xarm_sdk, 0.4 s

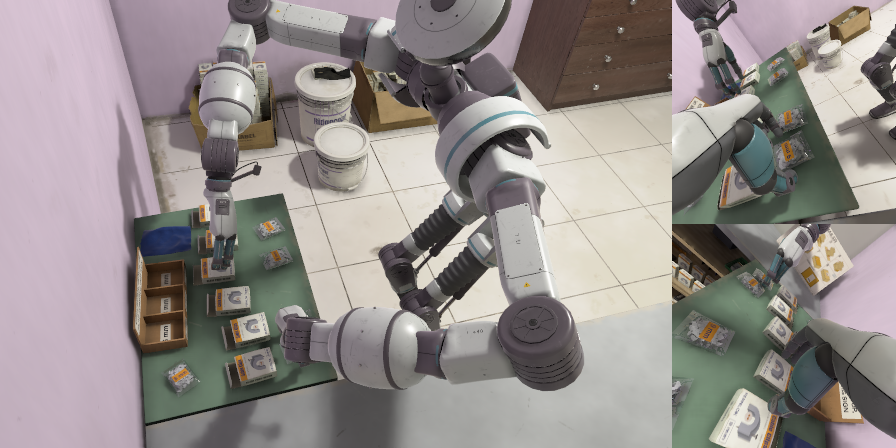R 686 2 866, 23 -3 -97, 13 99 -1, 76, tips 21 10 154, 30 107 155, 5 107 155. L 566 313 826, 0 0 -100, -12 99 0, 43, tips 20 -14 150, 22 -101 150, 8 -54 93. Base. Camera 724 993 2036, -23 -63 -74, -95 31 3
right.set_servo_cartesian([686.0, 1.9, 865.7, -179.7, 13.6, 172.7])
right.set_gripper_position(546)
right.move_thumb(21.2, 10.0, 153.5)
right.move_index(29.9, 106.9, 155.0)
right.move_middle(5.4, 106.7, 154.7)
left.set_servo_cartesian([566.1, 313.4, 826.2, 179.9, 0.2, -173.4])
left.set_gripper_position(310)
left.move_thumb(20.1, -14.0, 149.5)
left.move_index(21.8, -101.0, 150.0)
left.move_middle(8.4, -54.5, 93.0)
base.move(0.0, 0.0, 0.0)

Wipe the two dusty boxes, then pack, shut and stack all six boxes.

right.set_servo_cartesian([664.1, -72.1, 880.9, -179.7, 13.4, 172.7])
right.set_gripper_position(548)
right.move_thumb(21.5, 9.7, 153.5)
right.move_index(29.9, 106.8, 155.0)
right.move_middle(5.4, 107.2, 154.4)
left.set_servo_cartesian([565.3, 313.1, 817.9, 179.8, 0.5, -173.4])
left.set_gripper_position(260)
left.move_thumb(23.0, -19.9, 139.5)
left.move_index(22.7, -97.0, 142.1)
left.move_middle(8.4, -54.5, 93.6)
base.move(-0.1, -0.1, 0.0)
